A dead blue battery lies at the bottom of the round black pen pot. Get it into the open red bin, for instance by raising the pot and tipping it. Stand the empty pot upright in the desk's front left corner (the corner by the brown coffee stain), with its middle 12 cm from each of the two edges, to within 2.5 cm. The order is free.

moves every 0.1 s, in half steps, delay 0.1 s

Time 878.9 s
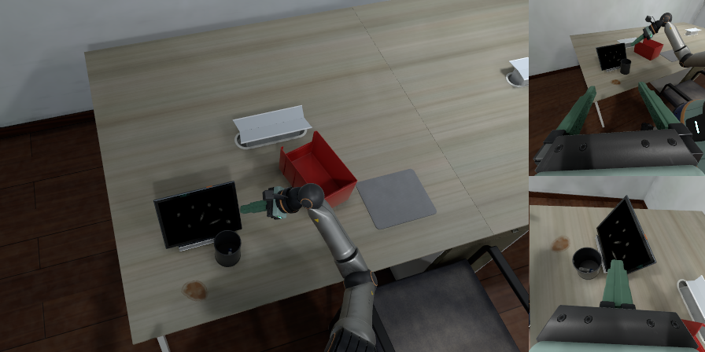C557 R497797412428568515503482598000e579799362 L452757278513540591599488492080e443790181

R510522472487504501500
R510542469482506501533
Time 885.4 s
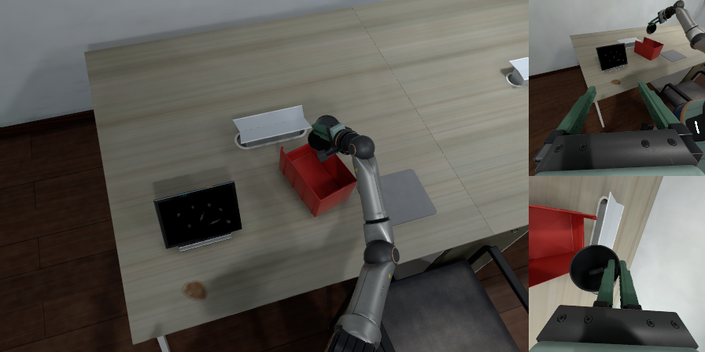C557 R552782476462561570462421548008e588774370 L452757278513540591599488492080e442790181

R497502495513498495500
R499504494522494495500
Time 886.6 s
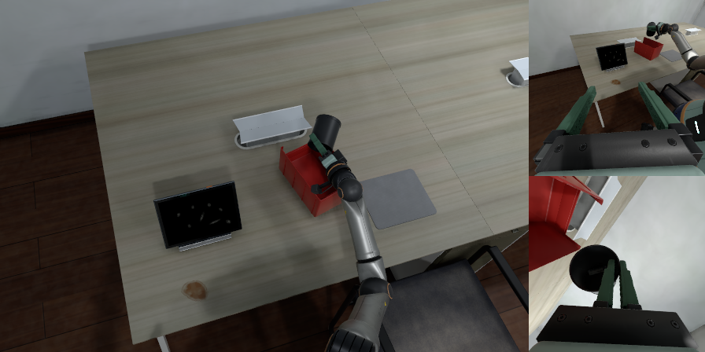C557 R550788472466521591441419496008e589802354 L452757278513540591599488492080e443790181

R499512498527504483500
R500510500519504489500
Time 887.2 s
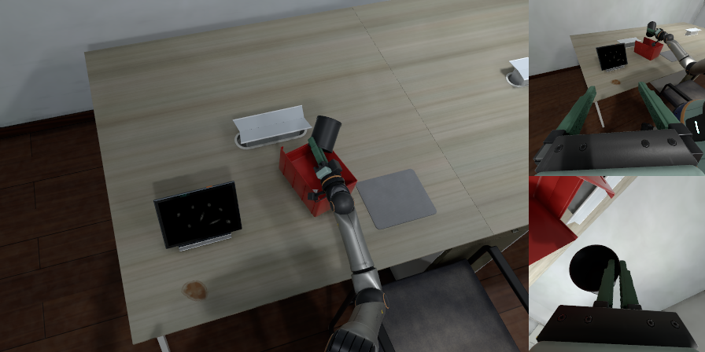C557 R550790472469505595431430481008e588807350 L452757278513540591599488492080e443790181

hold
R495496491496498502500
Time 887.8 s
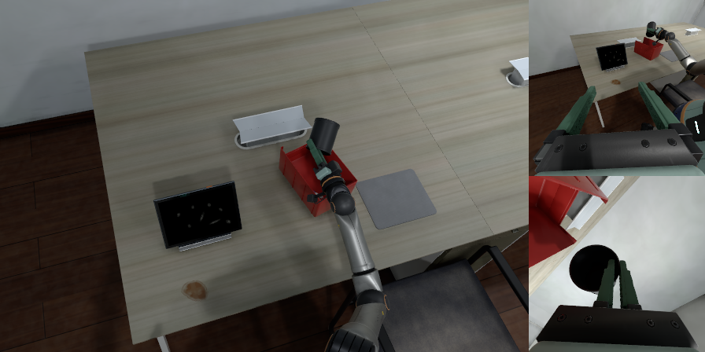C557 R547789468466510594435426484008e588808349 L452757278512540591599488492080e443790181

R463476445471490518500
R460478444470492516500e493496508
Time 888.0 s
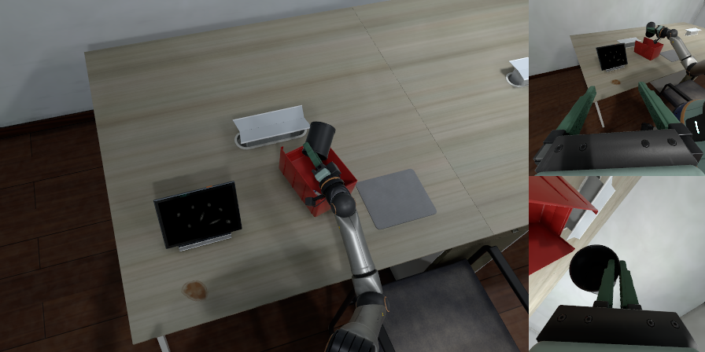C557 R544786462463517591441420490008e589808348 L452757278513540591599488492080e443790181

R457478446470492516500e490492515
R456478449469492515500e492486523
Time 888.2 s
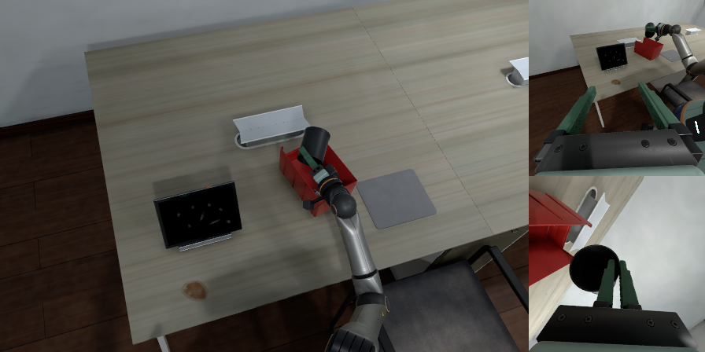C557 R540784456459525588446416498008e588808349 L452757278513540591599488492080e443790181

R457480451467494514500
R455482452467496514500
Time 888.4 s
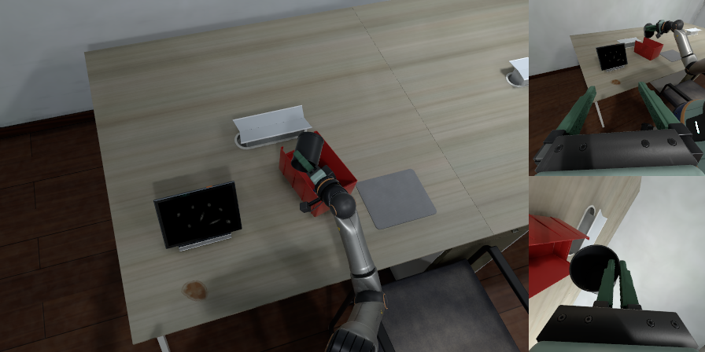C557 R535781450455532583451413507008e587806351 L452757278512540591599488492080e443790181

R452484451467496511500
R451486452467498511500
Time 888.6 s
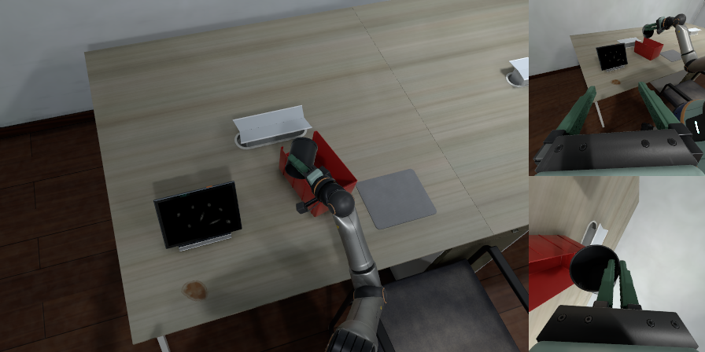C557 R530779445452541578455412518008e586804354 L452757278512540591599488492080e442790181

R446486452466500512500
R442488452466500512500e481466536
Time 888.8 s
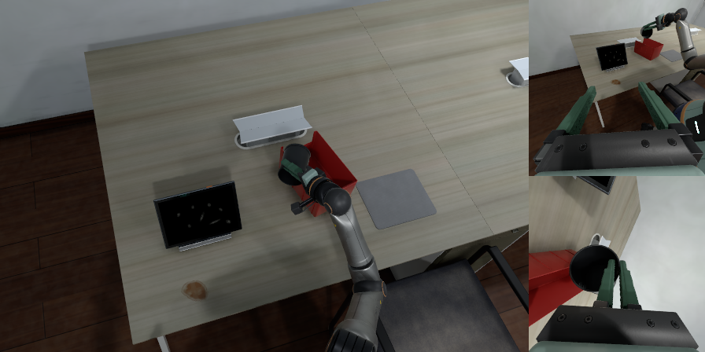C557 R525778439450548572459414529008e585800358 L452757278512540591599488492080e442790181

R439492452466500512500e477466533
R435496449466502512500e481466531
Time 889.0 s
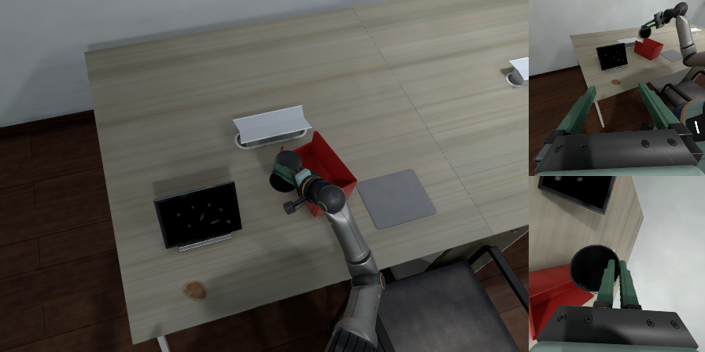C557 R519776434448555566463417541008e583796362 L452757278512540591599488492080e442790181

R431496449467504511500e480464529
R425500450468506513500
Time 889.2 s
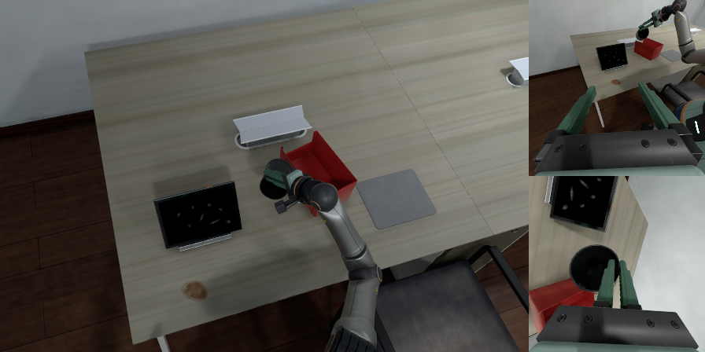C557 R512776428447561558467421552008e581793365 L452757278512540591599488492080e443790181

R418504451468508516500
R416510451468508517500
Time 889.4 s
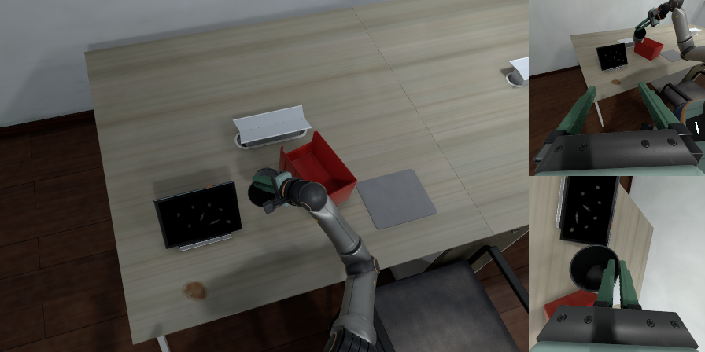C557 R504775423446566552471427562008e578789368 L452757278512540591599488492080e443789181

R412514453469508519500e460494515
R412520453470508521500e449512507
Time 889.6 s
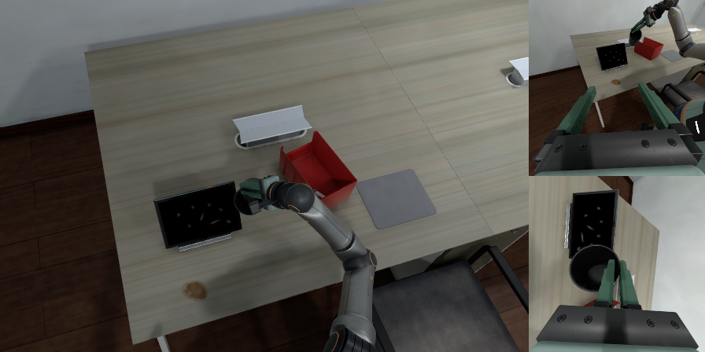C557 R495777417444569546478434572008e576785371 L452757278512540591599488492080e443790181

R413526450470508521500e445524500
R415532446469510519500e443532495
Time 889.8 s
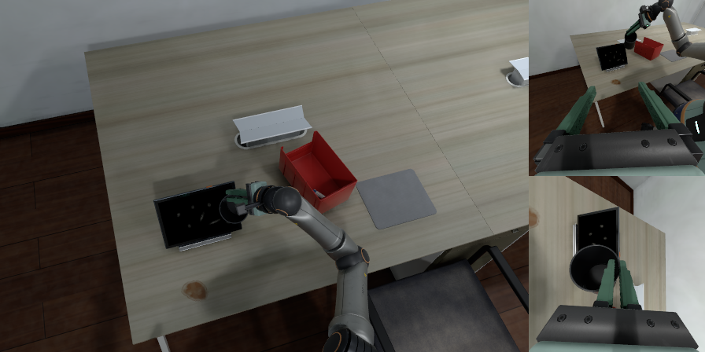C557 R485779412440569540485441579008e570786372 L452757278512540591599488492080e443789181

R418536447469510519500e443536488
R421544448468510517500e446542482
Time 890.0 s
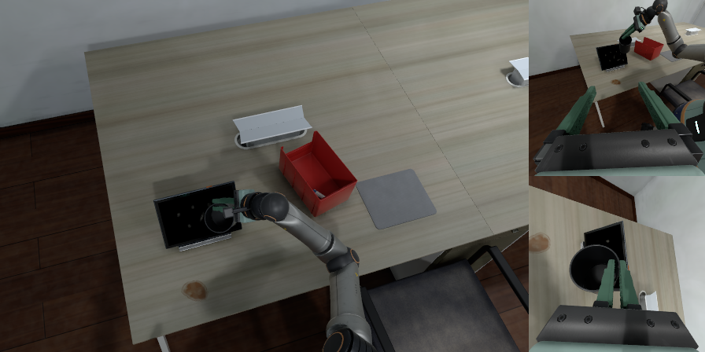C557 R476782406437570535492450586008e564789371 L452757278512540591599488492080e443790181

R425550448469508515500e451542477
R430558447468508513500e457546471
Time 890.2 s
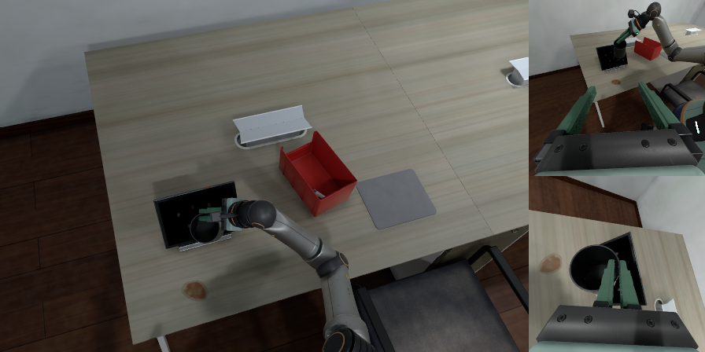C557 R467787400434569529499460592008e558794369 L452757278512540591599488492080e443790181

R434562447468510513500e460546465
R440568449467510511500
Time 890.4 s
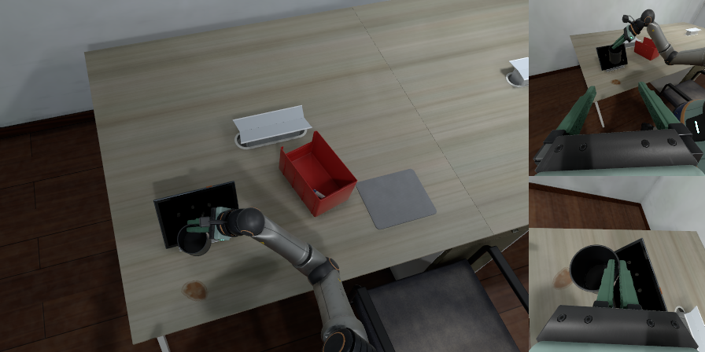C557 R459793393432569523503471596008e553798366 L452757278512540591599488492080e443790181

R442572450468510508500
R445576450473508506500
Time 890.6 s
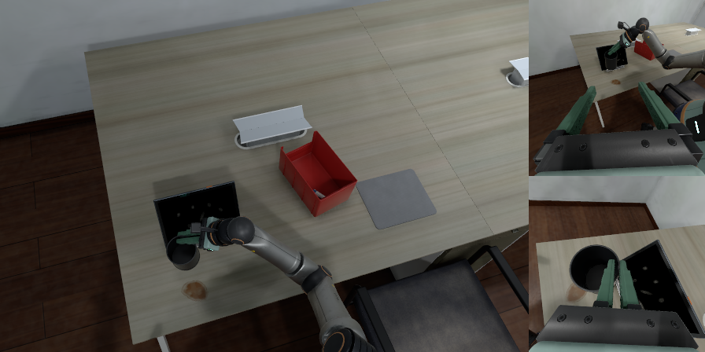C557 R453801387430569517508483598008e549803362 L452757278512540591599488492080e443789181

R451574456480506504500
R459570463
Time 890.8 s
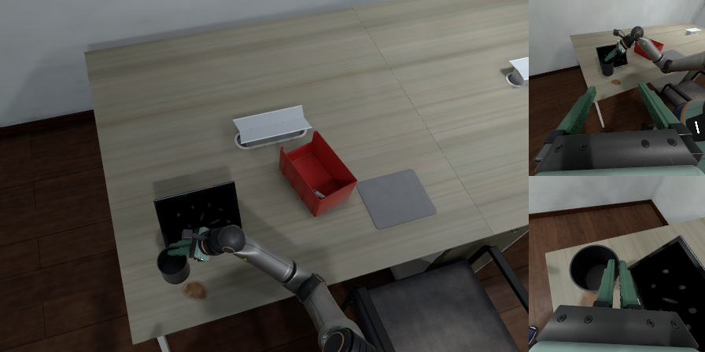C557 R447809382429569513512494599008e546808358 L452757278512540591599488492080e443790181

R470562471496502500500
R483546482e495520475
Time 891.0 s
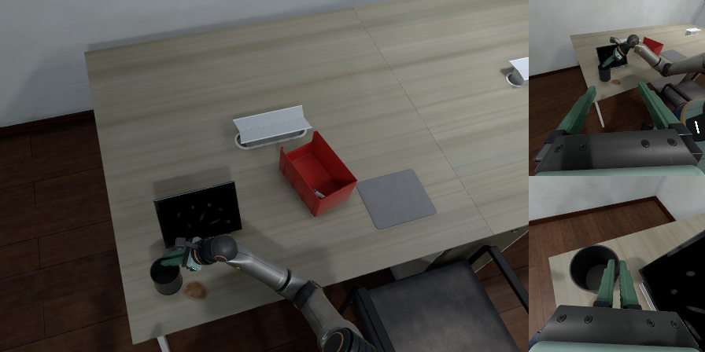C557 R442817377428569510513499599008e545811354 L452757278512540591599488492080e443790181

R491530491498500501500
R496520497
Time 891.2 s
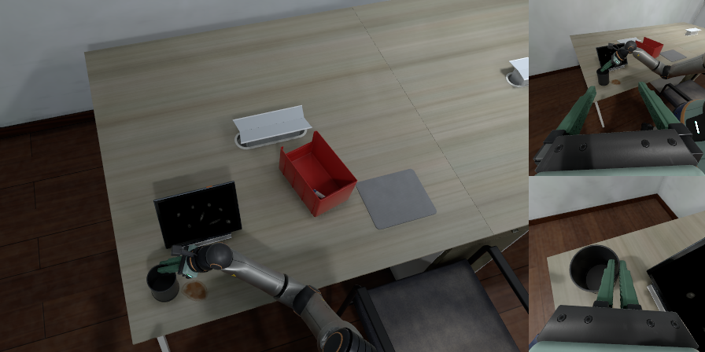C557 R440823375429569510514499599008e544813351 L452757278512540591599488492080e443790181

R499514498
hold
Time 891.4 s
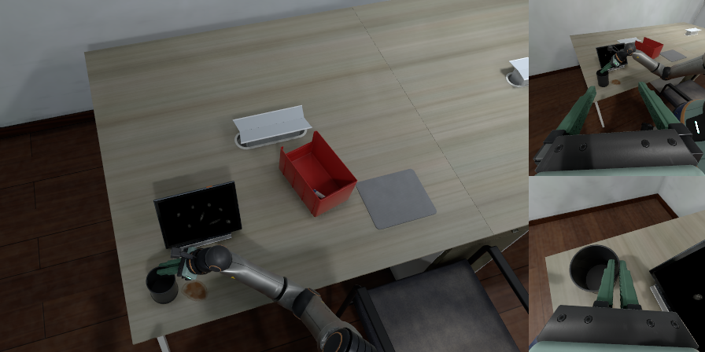C557 R439825375428569510513500599008e544814350 L452757278512540591599488492080e443790181

hold
R500500500
hold
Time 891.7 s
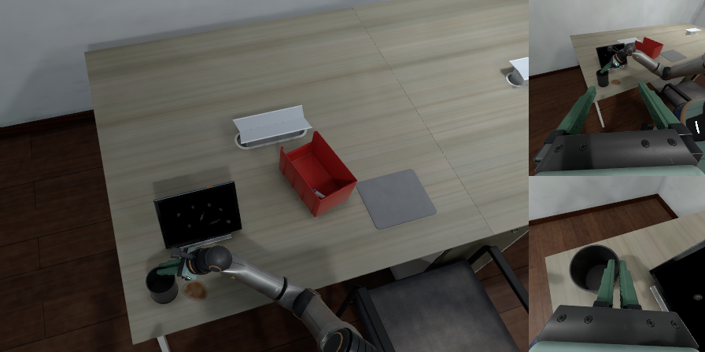C557 R439825375428569510513500599008e544814350 L452757278512540591599488492080e443790181

hold
hold
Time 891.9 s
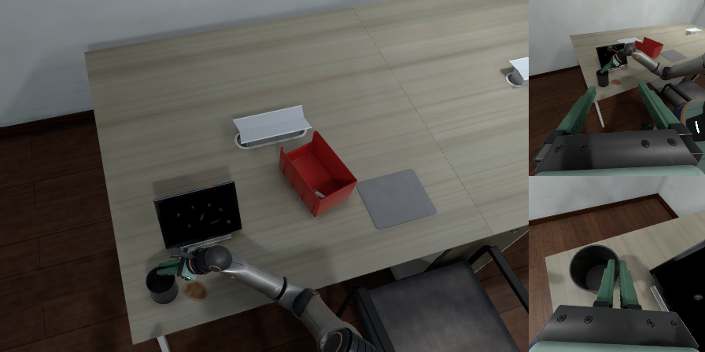C557 R439825375429569510513500599008e544814350 L452757278512540591599488492080e443790181

R500500500500500500530
hold
hold
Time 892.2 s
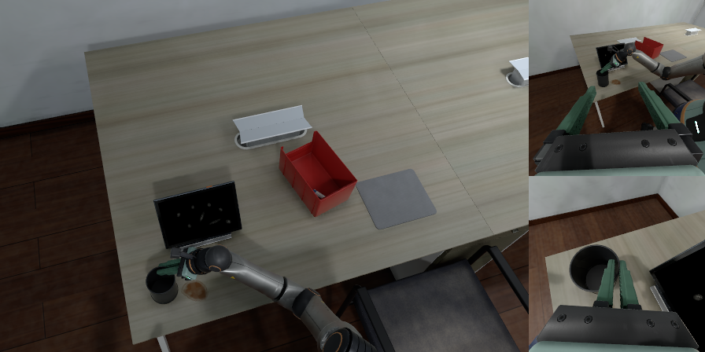C557 R439825374429569510513500599011e544814350 L452757278512540591599488492080e443790181

hold
hold
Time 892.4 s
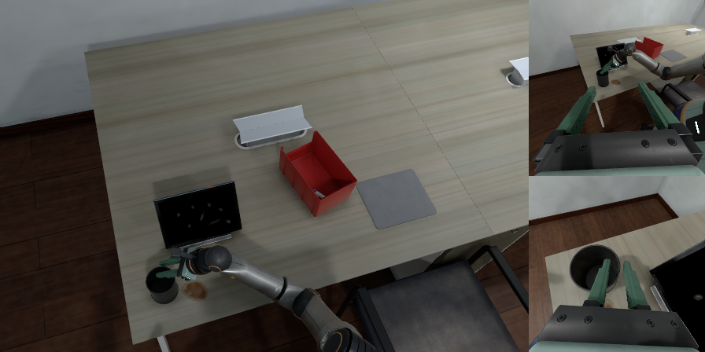C557 R439825374429569510513500599029e544814350 L452757278512540591599488492080e443790181

hold
hold
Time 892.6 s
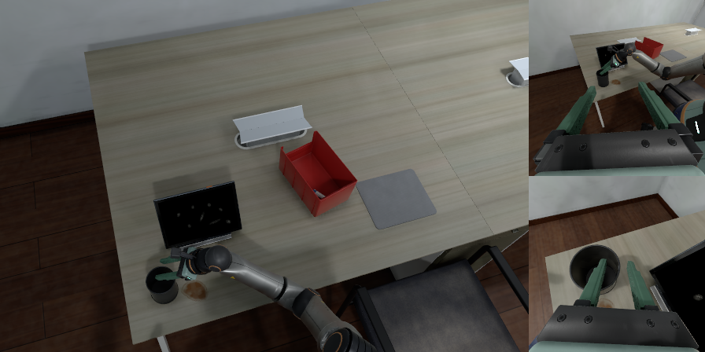C557 R439825375429569510513500599038e544814350 L452757278512540591599488492080e443790181

R506498499
R514496497
R528480493
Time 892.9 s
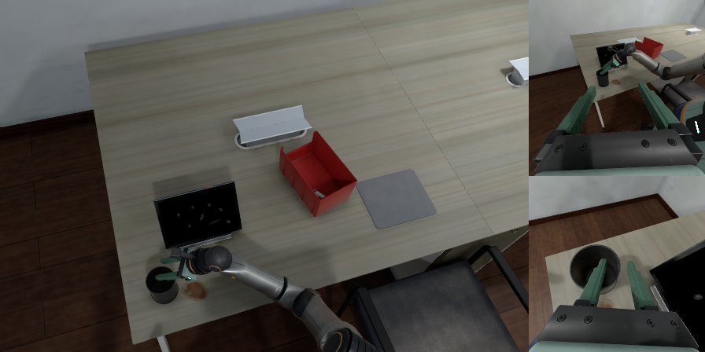C557 R440824374428569510513500599038e545814350 L452757278513540591599488492080e443790181

R541462491500500500521
R548446492
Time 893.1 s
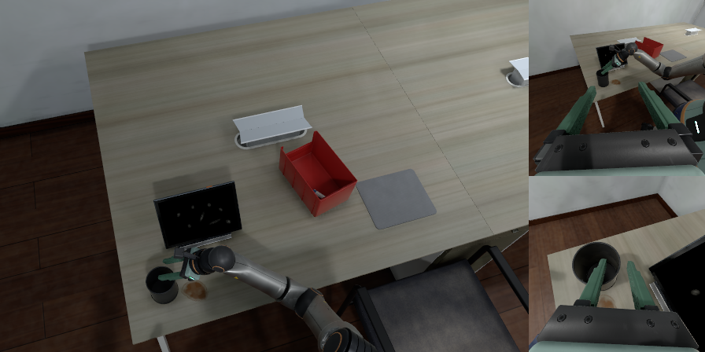C557 R443823374428569510514500599038e547814351 L452757278513540591599488492080e443790181

R548436492500498500536
R541434491
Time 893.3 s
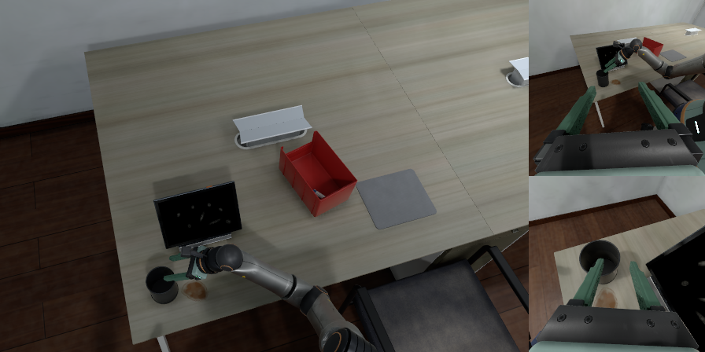C557 R448817373428569510514500599053e550813352 L452757278513540591599488492080e443790181

R530438492e496484518
R520450496
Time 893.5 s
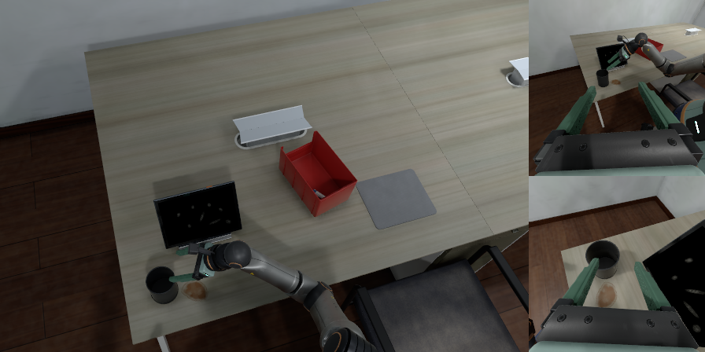C557 R453810373428569510513500599071e552811355 L452757278513540591599488492080e443790181

R511468499
R506486499
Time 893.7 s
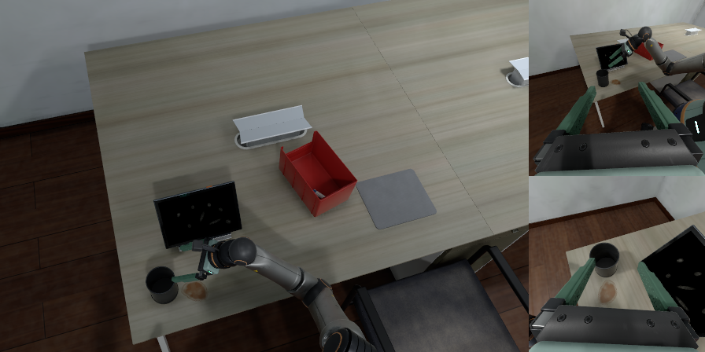C557 R455804372428569510513500599080e551810356 L452757278513540591599488492080e443790181

R502494499
hold
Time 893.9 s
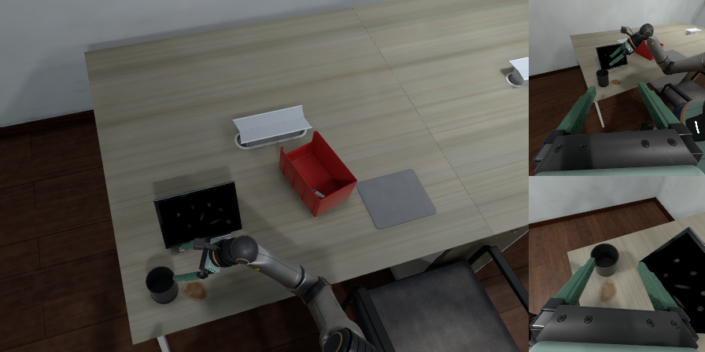C557 R456802372428569510513500599080e550809357 L452757278513540591599488492080e443790181

hold
hold
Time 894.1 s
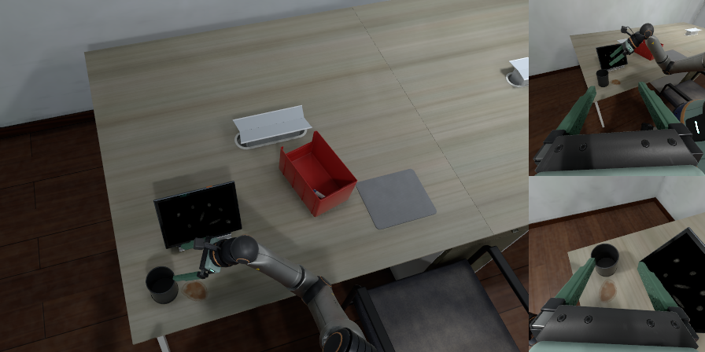C557 R456801372428569509513500599080e550809357 L452757278513540591599488492080e443790181

hold
hold
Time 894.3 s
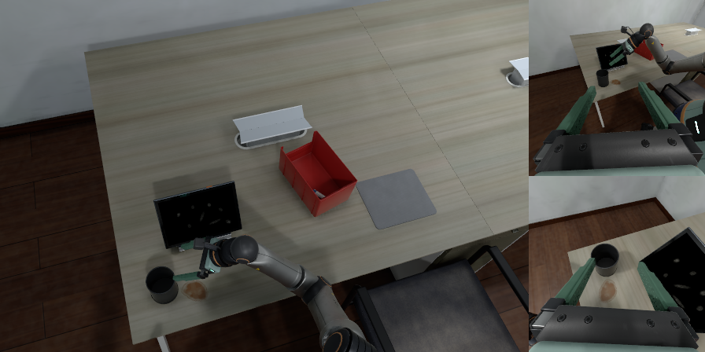C557 R456802372428569509513500599080e550809357 L452757278513540591599488492080e443790181

hold
hold
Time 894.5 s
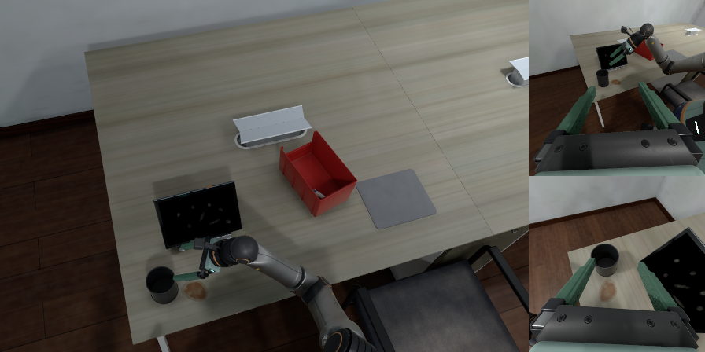C557 R456802372428569509513500599080e550809357 L452757278513540591599488492080e443790181

hold
hold
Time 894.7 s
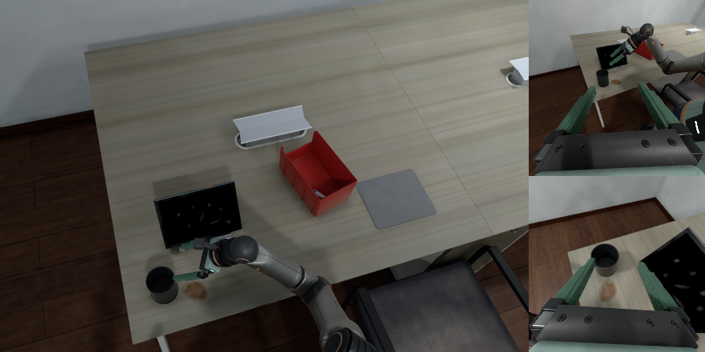C557 R456802372428569509513500599080e550809357 L452757278513540591599488492080e443790181

done
